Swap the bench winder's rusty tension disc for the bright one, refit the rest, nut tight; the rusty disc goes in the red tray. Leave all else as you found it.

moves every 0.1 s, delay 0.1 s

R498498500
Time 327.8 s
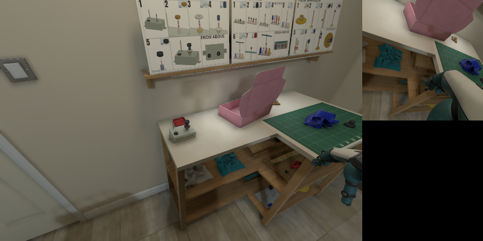C534 R601592307500600500517500599096t515488623i521606624m504606625r487607622l472604602e623570210 E510524

R498495500e498507503
R499487500501500500500e493521511
R499477500e487529518
R498471499e483522522
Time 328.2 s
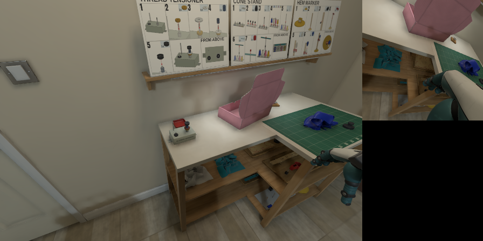C534 R601592309500600501517499599096t515488623i521606624m504606625r487607622l472604602e622577214 E510524

R498470499e482513523
R498471500e483505520
R498475500e485499515
R499479500e487495510
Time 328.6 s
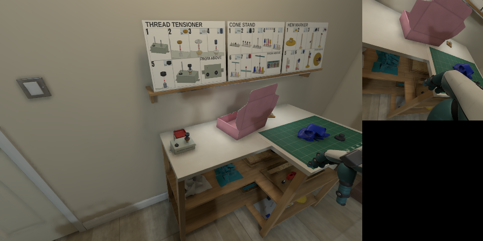C531 R602592314500600501517499599096t515488623i521606624m504606625r487607622l472604602e616595229 E510524

R499484500e488493506
R499490501e490494502
R499496500499500500500
hold
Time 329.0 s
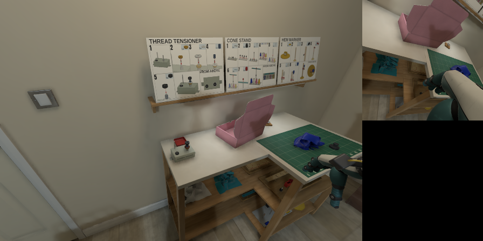C529 R603595318500600500517500599096t515488623i521606624m504606625r487607622l472604602e611602236 E510524

R498499500
hold
hold
B500500501
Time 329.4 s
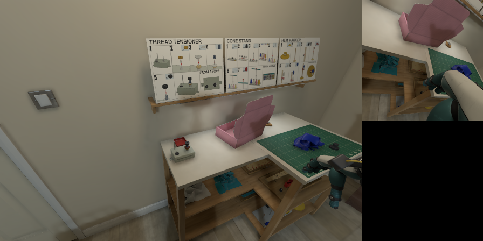C529 R603596318500600500517501599096t515488623i521606624m504606625r487607622l472604602e610602237 E510524

B503500507
B508501519
B514502532
B519502544
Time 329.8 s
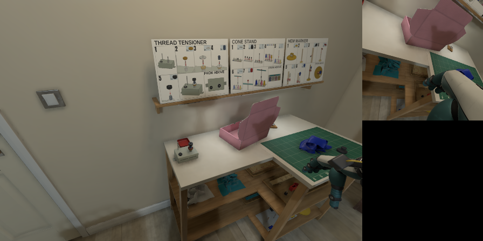C529 R603595319500600500517500599096t515488623i521606624m504606625r487607622l472604602e611602236 E510524

B523503555
B527503564
B529504570
B530505573
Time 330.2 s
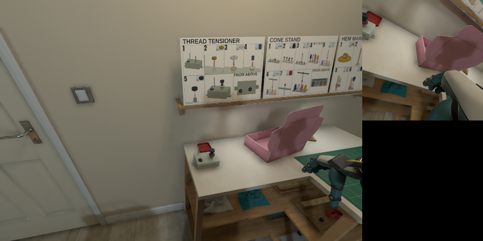C529 R602596318500600500517500599096t515488623i521606624m504606625r487607622l472604602e610602233 E510524

B531505574
B530504571
B528504567
B525503561
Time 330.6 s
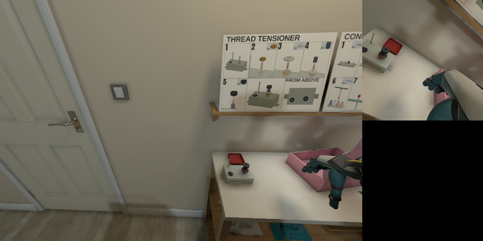C529 R602596318500600499517501599096t515488623i521606624m504606625r487607622l472604602e610602232 E510524

B521502551
B517502539
B511501526
B505501513
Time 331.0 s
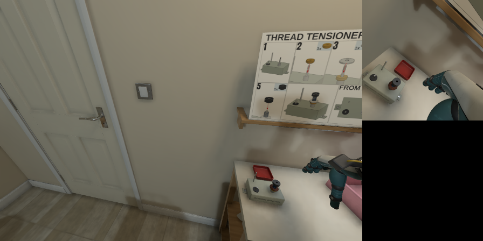C529 R602596318500600499517501599096t515488623i521606624m504606625r487607622l472604602e611601234 E510524

hold
hold
hold
hold
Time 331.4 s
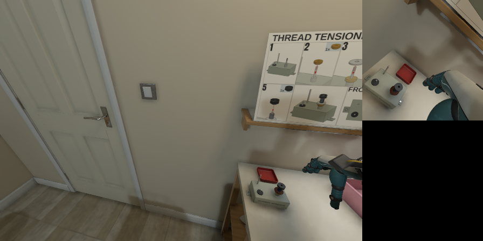C529 R603595318500600500517500599096t515488623i521606624m504606625r487607622l472604602e611601237 E510524

hold
hold
hold
hold
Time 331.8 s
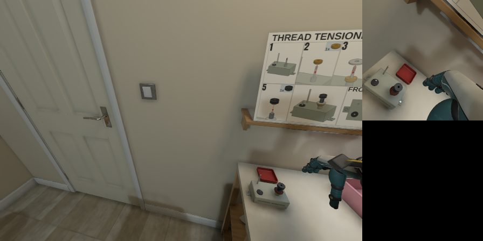C529 R603596318500600500517500599096t515488623i521606624m504606625r487607622l472604602e610602237 E510524

E489501
E465502
E432505
E400507
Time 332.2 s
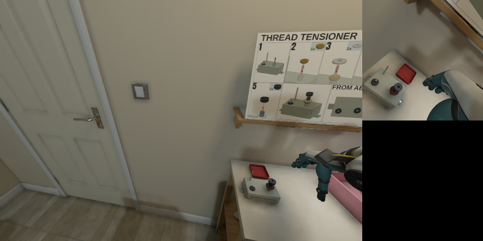C530 R595596326500600500509500600096t515488623i521606624m504606625r487607622l472604602e609602246 E505524

E376508
E364509
E365509
E380508
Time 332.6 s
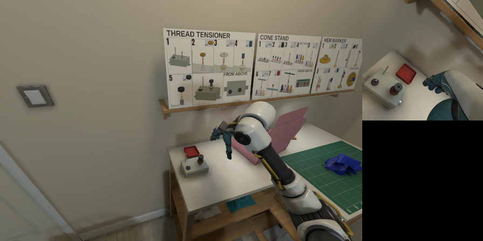C531 R532595362500600500458500591096t515488623i521606624m504606625r487607622l472604602e585601300 E475526

E407506
E443504
hold
hold
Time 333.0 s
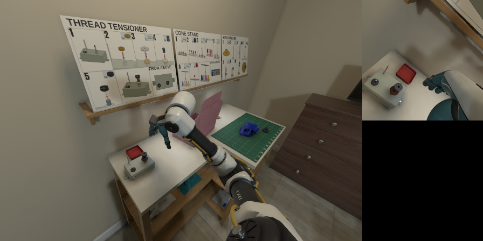C532 R479595365500600500427500568096t515488623i521606624m504606625r487607622l472604602e551601327 E453528

hold
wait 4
Rr500499500
Ri501500500m501500500r500482501l500495503
Ri502500500r501452490l503467506
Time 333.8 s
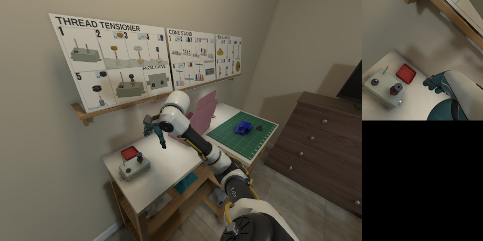C532 R476595364500600500425500567096t515488623i521606624m504606625r487606622l472604602e549601328 E452528

Rm502500500r502437461l507440489
Ri502500500r502455449l507442460
Rr501481459l502470454
Rr501498483l500494469
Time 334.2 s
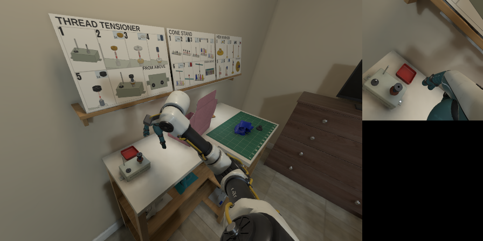C532 R476595364500600500425500567096t515488623i523605624m506606625r489540579l478539580e549601328 E452528

Rl501501489
R499499499t500504501i500494501m500495500r500501495l501500496
R496503504500504501500t500512501i500485501m500488500
R493508509501509502500t500511501i500486501m500488500r500500497
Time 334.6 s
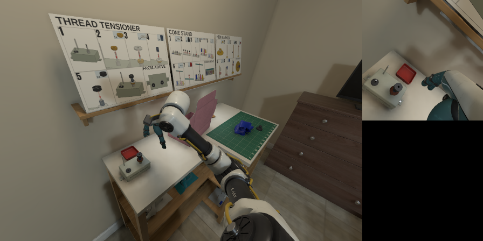C532 R476595365500600500426500567096t515490624i524601625m506604625r490540568l479539560e549601328 E452528

R491512511501513502500t500513500i500489500m500488500
R491513512501515502500t500512500i500489500m500488500
R491512510500516502500t500513500i500489500m500488500
R491511509500516502500t500513500i500489500m500488500
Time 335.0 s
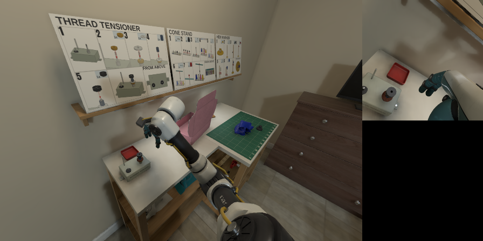C532 R473601370496600500440498580064t515506624i524584626m506587625r490540566l479539560e537611324 E452528

R490510507500516501500t500510500i500495500m500494500
R489508505500517501500t500503500i500496500m500495500
R488506502500517501500t500502500m500496500
R487504500500517501500t500510499i499493499m500494499r500500499l500500499
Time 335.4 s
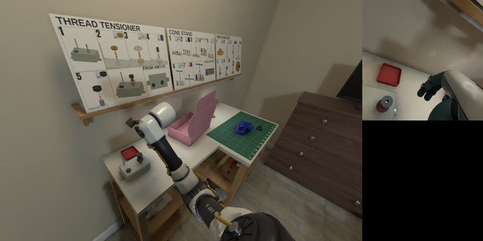C532 R468605373494600500460497592046t515517624i524576626m506578625r490540566l479539560e520618317 E452528

R486503499500517500500t500502500i500499500m500498500l501500500
R485501498500517500500
R485500496501517500500l500500501
R484500494501517499500
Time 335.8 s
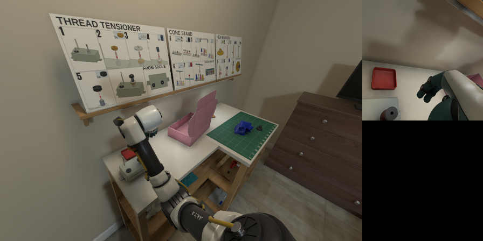C532 R463607373493600501483498598040t515520624i524574626m506575625r490540566l479539559e503620310 E452528

R484503493500516498500
R486506494500514497500
R489510496499510496500
R492512497498507496500
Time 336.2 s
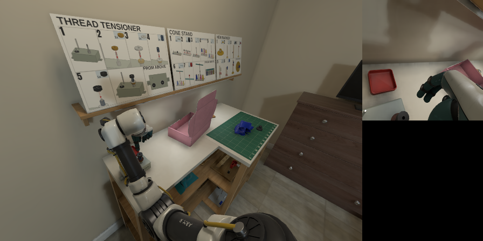C532 R457609371496600502504498600041t515519624i524575626m506575625r490540566l478539560e490619302 E452528

R496508498498504497500
R499503498
hold
hold
hold
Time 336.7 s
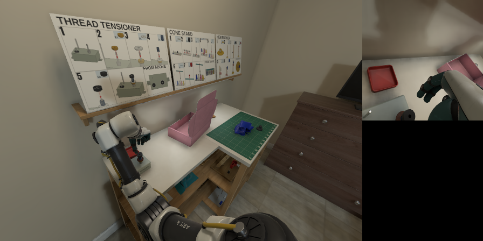C532 R456612371500600500509500600041t515519624i524575626m506575625r490540566l478539560e487619299 E452528

hold
hold
R500497498
hold
R500497498
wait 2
R501505497500498500500
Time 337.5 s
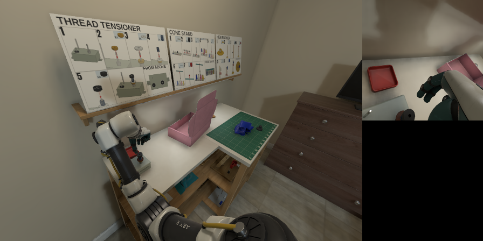C532 R456612371500600500509500600041t515519624i524575626m506575625r490540566l478539560e487619299 E452528

R502512496500497500500
R503518497500497500500
R502520497500497500500
R501518498
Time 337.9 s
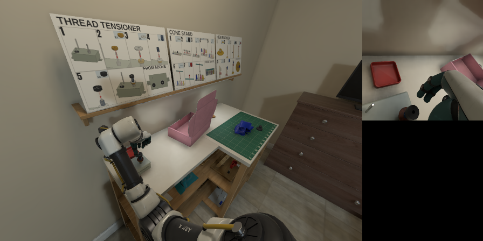C532 R456618370500600500505500600041t515519624i524575626m506575625r490540566l478539560e489621298 E452528

R500514498
hold
R500501498
R500498499
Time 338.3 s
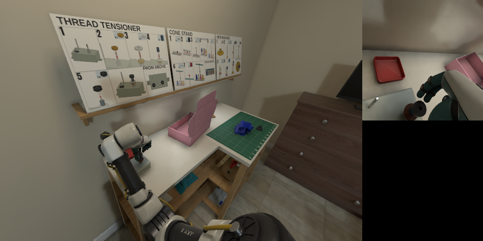C532 R457623370500600500504500600041t515519624i524575626m506575625r490540566l478539560e492625295 E452528

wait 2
R500497490
R498497483
R493497486
R487498492
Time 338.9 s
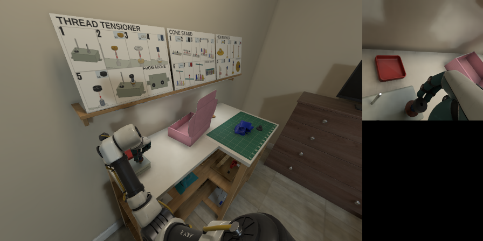C532 R456623367500600500504500600043t515519624i524576626m506576626r490540566l478539560e491625292 E452528

R484499492
R485499489m502493498
R490499485m502488498
R496498483m500486498
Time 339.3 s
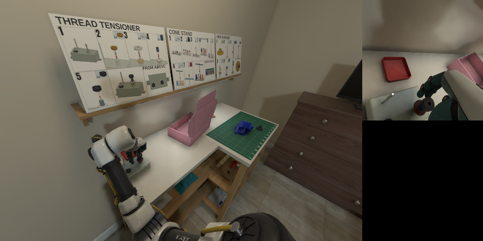C532 R451623364500600500504500600046t515519624i524575626m506585627r490540566l478539560e486624289 E452528

R505498484m499486498
R512498487m498490498
R516500492
R516500497m499500500
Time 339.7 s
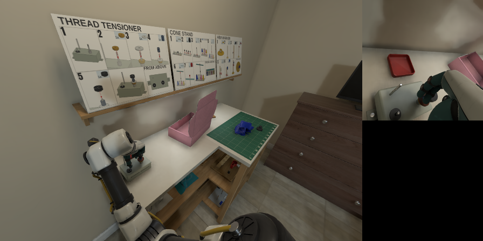C532 R452623359500600500504500600039t515518624i524575626m507570624r490540566l478539560e486625285 E452528

R516499499m499503501
R516498500m500505501
R515498503m500505501
R514499507i499504500m500504501
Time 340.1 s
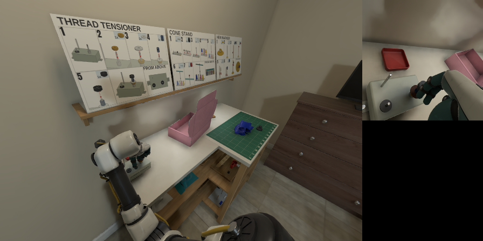C532 R458623358500600500504500600038t515519624i524572625m506571624r490540566l478539560e491628286 E452528

R509499511m500503501
R503499514i500506500
R495498513i501506500
R488498510i502507501
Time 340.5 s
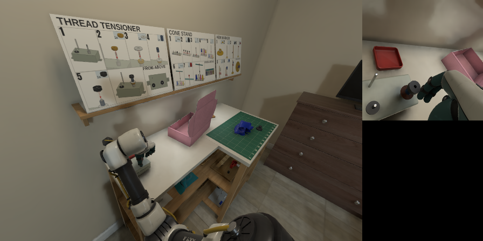C532 R462623363500600500504500600039t515519624i522571625m506575625r490540566l478539560e495628291 E452528

R484498505i502507501
R481498501
R480498498i502498500
R482498497i501494500
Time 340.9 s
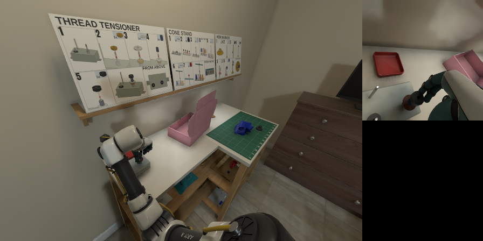C532 R457623366500600500505500600045t515519624i524583626m506575626r490540566l478539560e491626292 E452528

R483498493i500495500
R484498489i499496500m502493498
R489498485m502489498
R496498482m501486497
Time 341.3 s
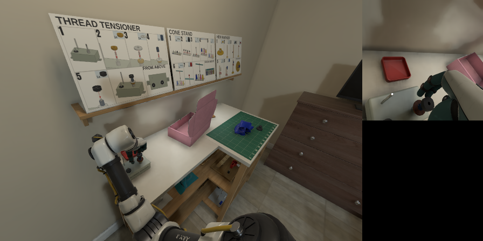C532 R451623364500600500504500600047t515518624i524577626m506585627r490540566l478539560e486624289 E452528

R504498483m499486497
R511498487m498489497
R515499492
R516499497m499499500
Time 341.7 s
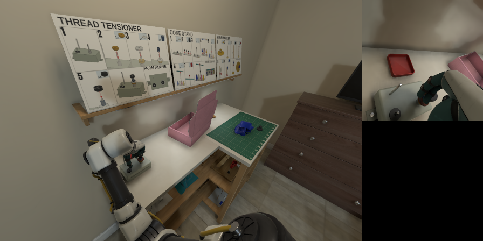C532 R452623359500600500504500600039t515518624i524576626m507570623r490540566l478539560e486625285 E452528

R515499499m499503502
R515498500m500505502
R515498503m500506502
R514498507i500504500
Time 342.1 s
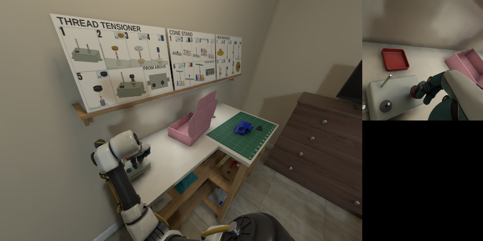C532 R458623358500600500504500600038t515519624i524572625m506571624r490540566l478539560e491628286 E452528

R509499511i500505500
R503499514i500506500
R495499513i501507500
R489498510
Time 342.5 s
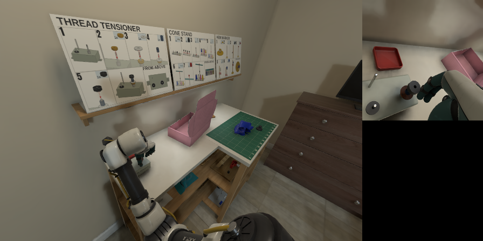C532 R462623363500600500504500600039t515519624i523571625m506575625r490540566l478539560e495628291 E452528

R484498506i502507501
R480498502
R479498498
R481498496i501495500
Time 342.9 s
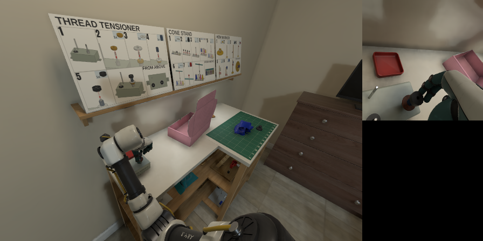C532 R457623366500600500505500600045t515519624i524582626m506575625r490540566l478539560e491626292 E452528

R483498493i500495500
R485498489m502492499
R489498485i499497500m501489498
R495498482m500486497
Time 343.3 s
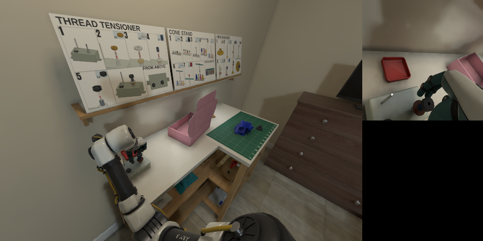C532 R451623364500600500504500600047t515518624i524577626m506585627r490540566l478539560e486624289 E452528

R504498483m499486497
R512498487m499489497
R515499492m499496499
R515499497m499500500
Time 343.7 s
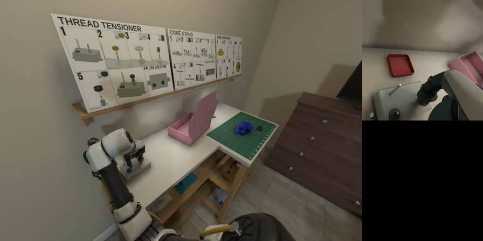C532 R452622359500600500504500600039t515518624i524575626m507570624r490540566l478539560e486625285 E452528

R515499499m499503501
R515498500m500504502
R515498502m500505502
R514498507i500504500
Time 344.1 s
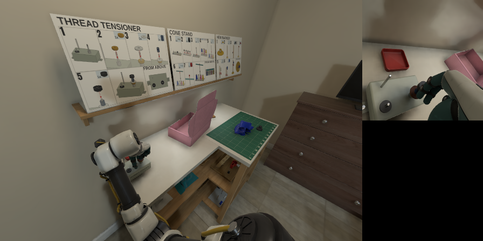C532 R458622358500600500504500600038t515519624i524572625m506571624r490540566l478539560e490628286 E452528

R509499511i500505500m500503500
R503499514i500506500
R495499512i501507501
R488498510i501508501
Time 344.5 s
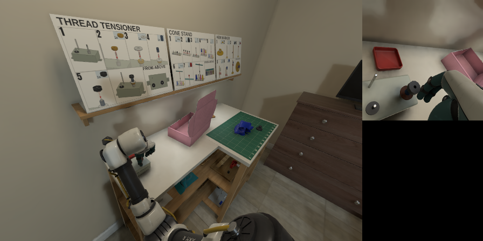C532 R462622363500600500504500600040t515519624i523571625m506575625r490540566l478539560e495628291 E452528

R483498506i502507501
R482499503
R487500506i502498500
R495500512i501495500
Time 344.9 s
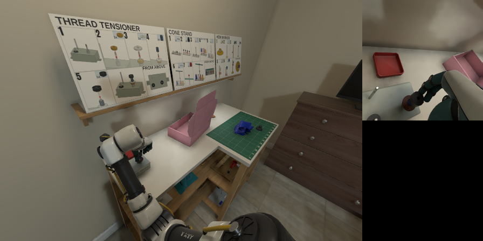C532 R458623366500600500505500600045t515519624i524582626m506576625r490540566l478539560e491625292 E452528

R500499510i500496500
R501498504i499496500
hold
hold
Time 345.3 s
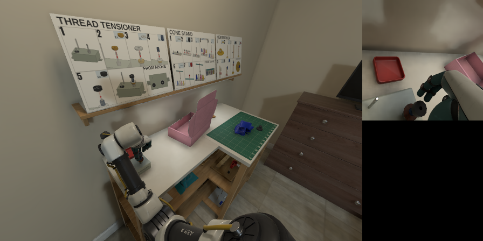C532 R457623370500600499504501600043t515518624i524577626m506576625r490540566l478539560e492624295 E452528

hold
hold
R514498495
R525497489
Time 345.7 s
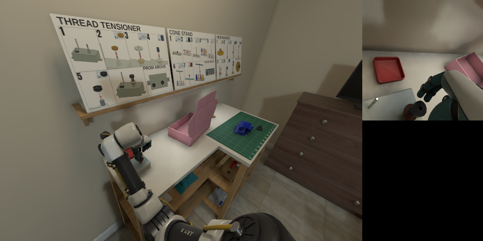C532 R457623370500600500504500600042t515518624i524575626m506576625r490540566l478539560e492624295 E452528

R520496482
R504497481
R492498490
R488498501
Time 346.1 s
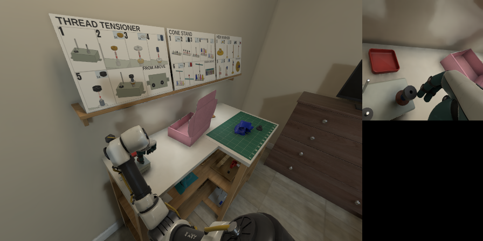C532 R463622364500600500504500600042t515518624i524575626m506576625r490540566l478539560e496628292 E452528

R485498505
R481498503
R479499500i502496499
R480498497i502492499
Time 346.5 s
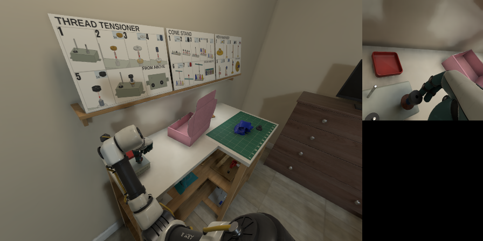C532 R458622365500600500505500600045t515518624i522581626m506576625r490540566l478539560e491626292 E452528

R483498493i501492499
R485498489i501495499m501493499
R489499486i500501500m501489499
R495499483m500486498
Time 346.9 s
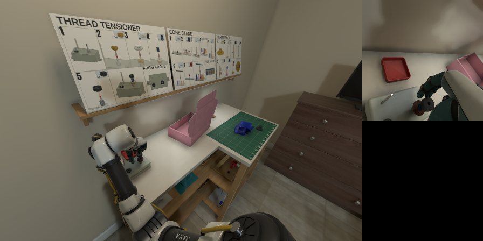C532 R452622364500600500504500600046t515518624i524573625m506585626r490540566l478539560e486624289 E452528

R504499483m499485498
R512499487m499488498
R516499492m499495499
R516500497m499499500
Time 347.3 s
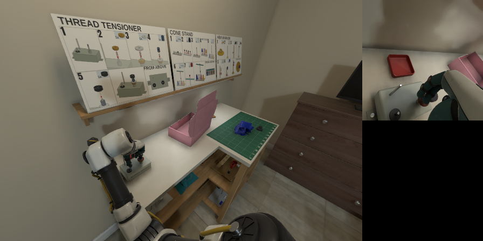C532 R452622359500600500504500600039t515518624i524575625m507569624r490540566l478539560e486625285 E452528

R516499499m500502500
R516498500m500505501
R516498503m500506501
R514499508i499504501m500505501
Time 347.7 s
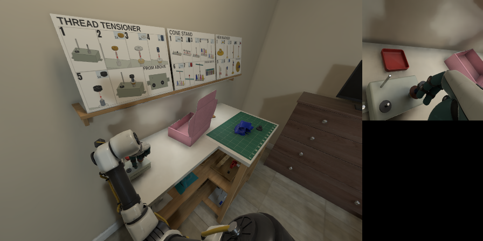C532 R458622358500600500504500600037t515519624i524572625m506570624r490540566l478539560e490628286 E452528

R509499512
R502499514i500506501
R494499513i500507501m500501500
R487498510i501507501
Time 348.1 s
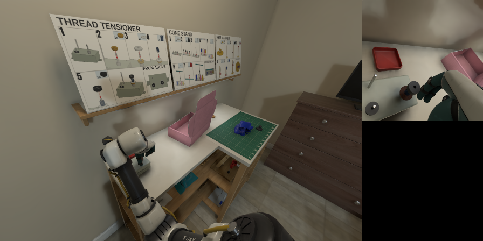C532 R462622363500600500504500600039t515519624i522572625m506575625r490540566l478539560e495628291 E452528

R482498505i502507500
R480498501i502503500
R480498498i502498500
R482497496i501495500
